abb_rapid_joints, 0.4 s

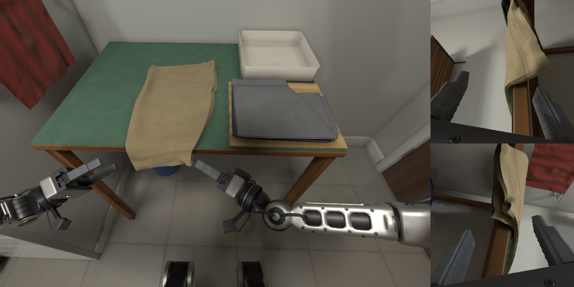R joints 35 39 -94 106 -81 -30 10, 373 26 767, 60 79 -11, -24 31 92, 69. L joints 27 68 -84 76 29 74 -88, 374 291 780, 50 -85 15, 39 7 -92, 76. Torso joints 354. Base. Head 0 53. Camera 114 0 1219, 61 0 -79, 0 -100 0
T_ROB_R: MoveAbsJ [34.6,39.3,-93.5,106.2,-81.0,-29.8,9.9], vmax, fine, tool0;
T_ROB_R: g_MoveTo 68.9;
T_ROB_L: MoveAbsJ [27.5,67.5,-84.4,75.8,29.5,74.4,-87.7], vmax, fine, tool0;
T_ROB_L: g_MoveTo 76.3;
Set_torso [354.2];
Set_base [0.0,0.0,0.0];
Set_head [0.0,52.6];

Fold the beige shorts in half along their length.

T_ROB_R: MoveAbsJ [34.4,38.7,-93.7,105.0,-83.2,-30.3,11.5], vmax, fine, tool0;
T_ROB_L: MoveAbsJ [23.7,59.0,-82.5,66.4,29.9,79.0,-97.6], vmax, fine, tool0;
Set_base [0.2,0.0,0.0];
Set_head [0.1,52.5];
